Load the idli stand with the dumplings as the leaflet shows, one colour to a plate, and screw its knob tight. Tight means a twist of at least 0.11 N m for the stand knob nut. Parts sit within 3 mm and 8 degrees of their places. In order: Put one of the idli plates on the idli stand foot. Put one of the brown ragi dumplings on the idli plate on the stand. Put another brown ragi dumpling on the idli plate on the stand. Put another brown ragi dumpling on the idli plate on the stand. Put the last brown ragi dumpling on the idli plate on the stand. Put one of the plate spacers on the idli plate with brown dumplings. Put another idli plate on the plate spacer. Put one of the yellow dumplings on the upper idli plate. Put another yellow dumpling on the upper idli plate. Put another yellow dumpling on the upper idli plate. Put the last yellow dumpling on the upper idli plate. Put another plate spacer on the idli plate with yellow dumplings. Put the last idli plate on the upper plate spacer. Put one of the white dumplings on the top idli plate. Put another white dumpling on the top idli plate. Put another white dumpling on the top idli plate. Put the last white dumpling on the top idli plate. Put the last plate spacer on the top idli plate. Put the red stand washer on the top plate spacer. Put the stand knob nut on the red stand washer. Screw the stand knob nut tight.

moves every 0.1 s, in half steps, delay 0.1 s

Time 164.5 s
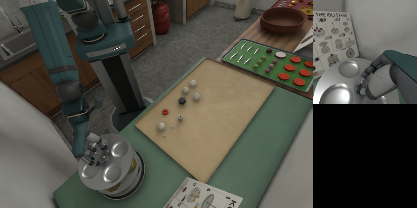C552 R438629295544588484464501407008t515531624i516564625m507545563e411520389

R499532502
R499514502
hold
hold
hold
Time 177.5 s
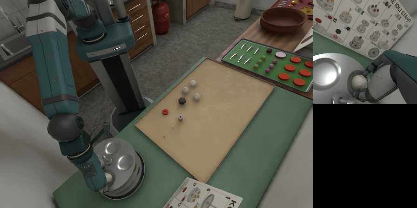C552 R438636281485598513536517408026t515519625i515575625m507544567e416539376

R500490500m499499505
R500472500
R504454501i500499500m500500502
R511442505501500498500
R532448518500500497500
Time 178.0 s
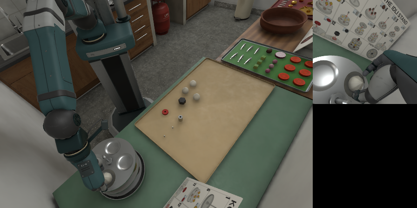C552 R439629281486598513536517408025t515519625i515575625m506543573e416535378

R559470535499500494500m500500501
R580494547497498493500
R588512555497498490500
R589522561497498490500
R590524564497496490500
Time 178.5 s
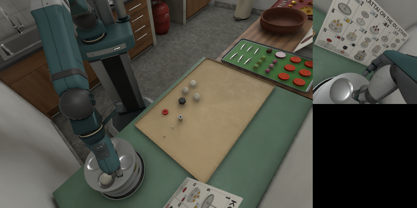C552 R457625291492599511537513408025t515519625i515575625m506543574e422527386

R587524567498496489500
R585524570500498490500
R583524574500498490500
R580524577498496489500
R578526580499496487500
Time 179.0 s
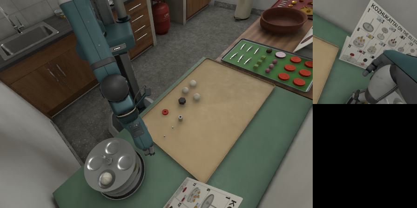C552 R479631309500600509541508409025t515519625i515575625m506543574e431524392

R576526583501498488500
R572526585501496488500
R568526588501496488500
R564526590502496487500
R561526593504496488500
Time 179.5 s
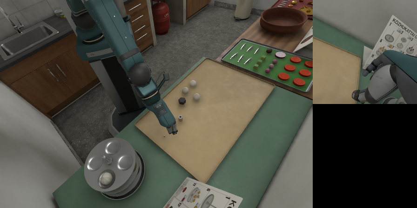C552 R497638331511599509545503411025t515519625i515575625m506543574e439522400

R558526595504496488500
R554526597504496488500
R550528599505496486500
R547528600505496486500
R541528601505496486500
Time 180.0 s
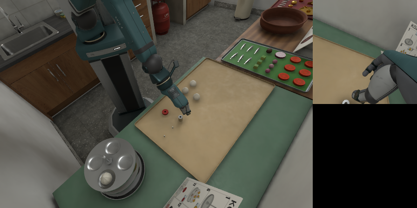C552 R511645356521597512548501412025t515519625i515575625m506543574e448522407

R537528603505494486500
R532528606506494487500
R529528607506494487500
R524530608509494487500
R521530608509494487500
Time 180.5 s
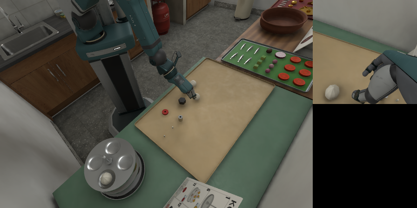C552 R520653383532593519553499415025t515519625i515575625m506543574e457525415

R516528605509494487500
R510528600509494487500
R506524585508494489500
R502518563507496493500
R502510538
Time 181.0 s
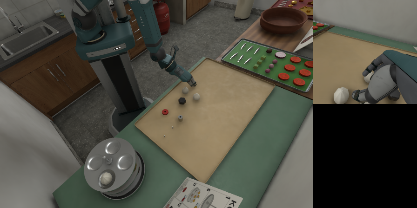C552 R523660407540587527557499418025t515519625i515575625m506543574e465530423

R502502518
hold
R500500503500500500500
hold
R502506501t500495500i500505500
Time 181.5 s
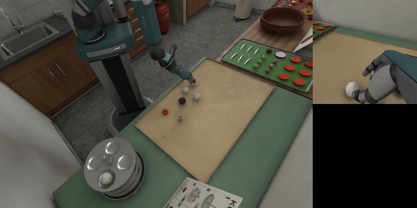C552 R523660411541587529557500418025t515519625i515575625m506543574e465530424

R505516503500498500500
R511526505
R516534509500496500500
R515536510
R511530508t501500500
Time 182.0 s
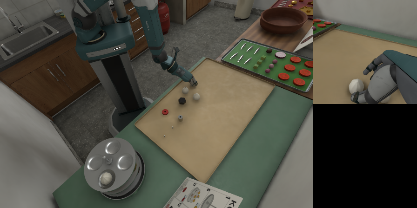C552 R526667412540587530559501419032t514514625i515579625m506543574e470537424

R507518505
R503508502
R502502501498500499500
R500500500
R498500499500500500500
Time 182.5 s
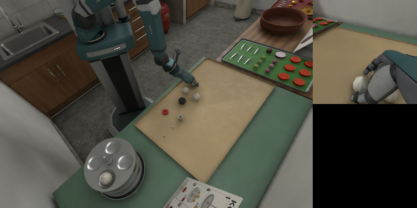C552 R527670413540587530560500420032t515514625i515579625m506543574e471540424

hold
Rt500505500i500495500
hold
Rt500505500i500495500
Rt500505500i500495500
Rt500505500i500495500
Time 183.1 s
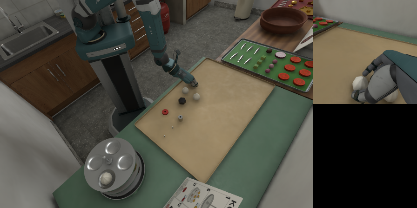C552 R527670413540587530559500420024t515520625i515574625m506543574e471540424

Rt500505500i500495500
Rt500505500i500494500
Rt500502499i501497499
Rt500506498i501494498m500500499
Rt500510498i501491498m500500497
Rt501511498i501490498
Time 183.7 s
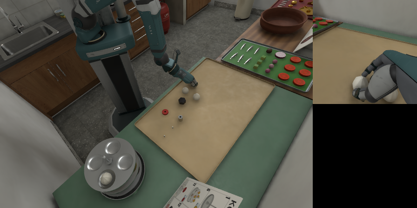C552 R527670413540587530559500420018t515523624i516570625m506543574e471540424

Rm500500497
R500496500t501510498i501490498m500500497
R500480500m500500497
R498460499m500500497
R497436490500502500500
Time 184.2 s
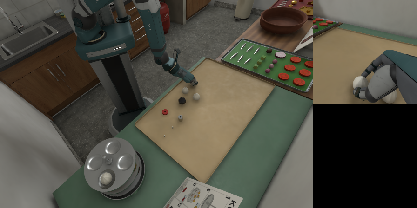C552 R527666413540587530559500420015t515525624i516568625m506543568e469536425

R496422478500504500500m500500497
R487430449500512500500
R478450421500518500500t501510498i501491498m500500497
R470468400500522500500
R465476394500524500500
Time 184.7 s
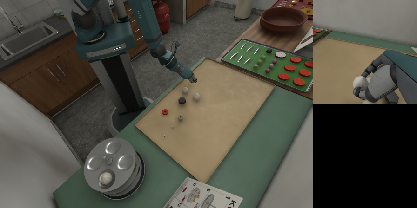C552 R523651397544586525549500413014t516526624i515567625m506544564e458524421

R458480394500524500500i501491498m500501499
R453480393499524502500
R448480394499524502500
R443480398500524500500
R438480401498524499500
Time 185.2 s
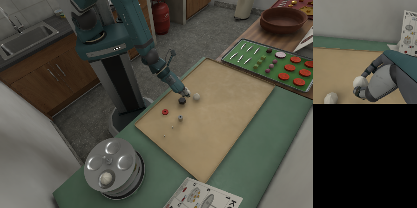C552 R511645370548586515529501404014t516527624i515567625m506544563e448520411

R434480404499524502500
R430482406499524502500
R426480408500524500500
R422480413500524500500
R420480416499522502500
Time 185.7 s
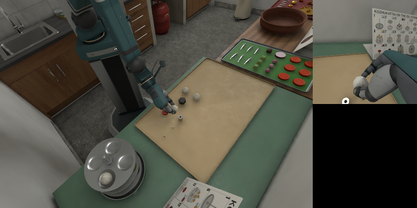C552 R494640346550586505508501400014t516527624i515567625m506544563e437518403

R415482420499522502500
R411482422499522502500
R407480427500524500500
R405480430498524499500
R403482433499522502500
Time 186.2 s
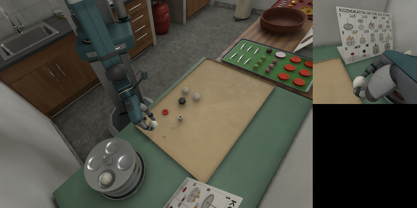C552 R471635327550586494488500401014t516527624i515567625m506544563e426515398

R399482438499522502500
R397480444500522500500
R397482448500522500500
R400488454500522500500
R410496461500518500500
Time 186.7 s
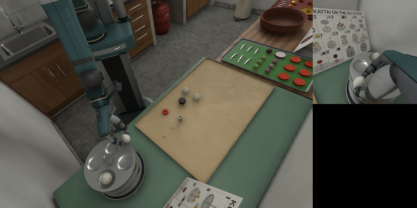C552 R446631312548586484468501405014t516527624i515567625m506544563e414514396

R439512476499512502500
R467526488499506502500
R485522497
hold
hold
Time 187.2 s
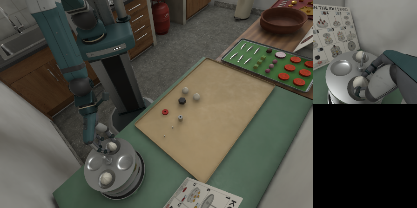C552 R437634309546587481463500407014t516527624i515567625m506544563e411516393

hold
R500504500
R500506500
R500506500
R500504500
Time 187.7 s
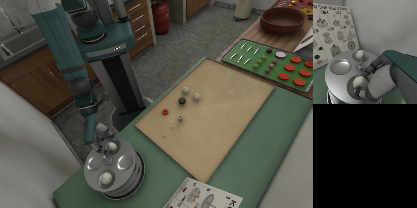C552 R437635309546587481463500407014t516527624i515567625m506544563e411517392

R500504500
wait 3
Rt501505499i501496499
Rt500499500i500499500
Rt500498500i500502500
Rt500496500i500504500
Rt500496500i500505500
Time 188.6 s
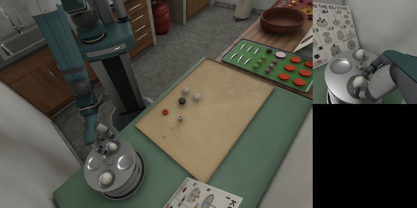C552 R437636309546587481463500407017t516524624i515569625m506544563e412517392

Ri500503500
Rt500497500i500502500m500499504
Rm500500506
R500490500i500501500m500500506
R500474500m500500506
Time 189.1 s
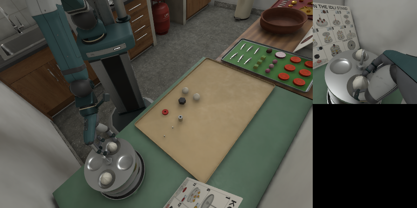C552 R437636309546587481463500407023t515520624i515573625m506544568e411517392

R503456502i500501500m500499505
R510442507500498500500
R531448515500492503500m500500502
R561474529501482506500
R580502540501476508500
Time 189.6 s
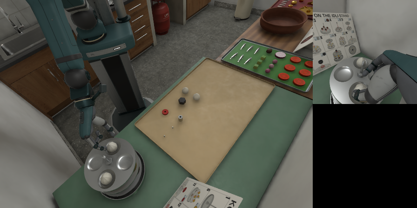C552 R442624311546587483467499406024t515520624i515574625m506543574e412510400

R590520547501472508500
R592528553501472508500
R591530558501470508500
R591532562500470507500
R588532565500470507500
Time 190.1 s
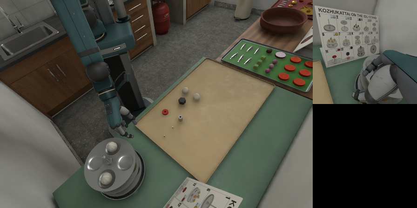C552 R464630325541591495492499400024t515520624i515574625m506543574e422512401

R586532569500470507500
R582532571500470507500
R579532576500470507500
R576530579500470507500
R571532583500470507500
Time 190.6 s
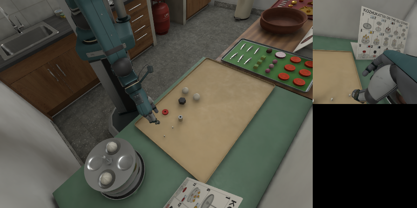C552 R484639343534594505519498402024t515520624i515574625m506543574e434515404

R570532584497470508500
R566532586497468508500
R563532591497468508500
R559532593498468506500
R553534594498468506500
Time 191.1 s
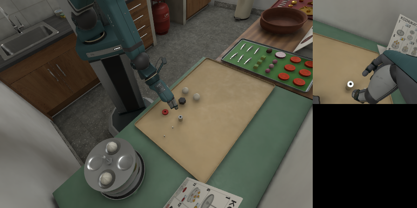C552 R501648365525596511546498411024t515520624i515574625m506543574e445519409

R549532596497468508500
R545532599497468508500
R541532598497470505500
R536532594497470505500
R526526580497474505500
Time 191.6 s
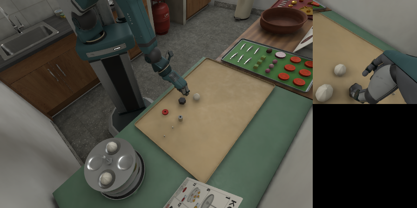C552 R512657390515598513570499428024t515520624i515574625m506543574e456524417

R519518560498482503500
R510510537499490502500
R504504518
hold
hold
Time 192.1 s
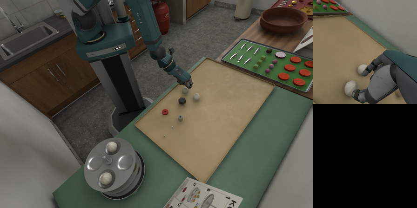C552 R515660400511599513578500437024t515520624i515574625m506543574e460525421

R502500501500500500500
R502506501t500494500i500505500
R502514501
R502526501
R503536502
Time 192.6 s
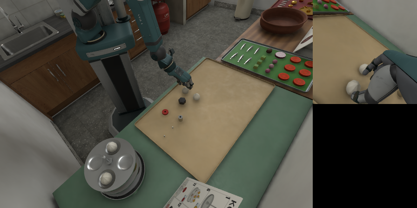C552 R515663401511598514578500437032t515515624i515579625m506543574e461528420

R503536502
R503528502500500500500
R502518501
hold
hold
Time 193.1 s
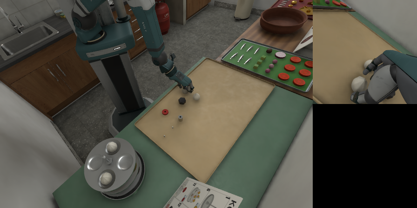C552 R516670401511598514578500437032t515514624i515579625m506543574e465533419

hold
Rt500506500i500495500
hold
Rt500506500
Rt500504500i500496500
Rt500504500i500496500
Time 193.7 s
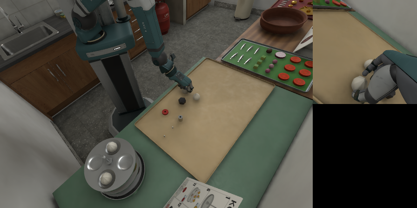C552 R516669401511598514578500437023t516521624i515574625m506543574e465533419

Ri500496500
Rt500504500i500496500
Rt499500500i499500500
Rt500503499i500497499m500500499
Rt500507498i501493498m500500497
Rt501508498i501492498
Rt501508499i501492499m500500497
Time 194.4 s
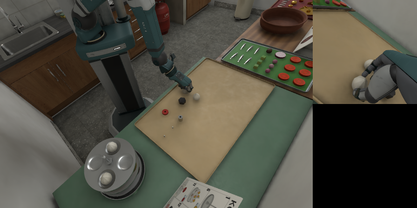C552 R516669401511598514578500437018t515524624i516570625m506543572e465533419

R500490500m500500497
R500472500t501508499i501492499m500500497
R498450496t501510498i501491498m500500497
R495428489500502500500t500510498m500500497
R486424471500506500500i500490498m500500497
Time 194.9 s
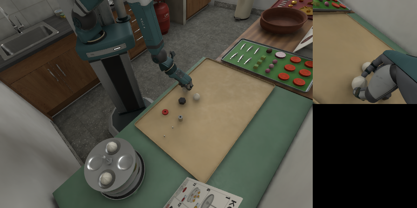C552 R516662401511598514578500437016t516525624i516568625m506544568e460525421

R476434441500514500500m500500497
R465450418500520500500
R456462407500522500500t501510498i502491498m500501498
R448468404500524500500
R441472407500524500500
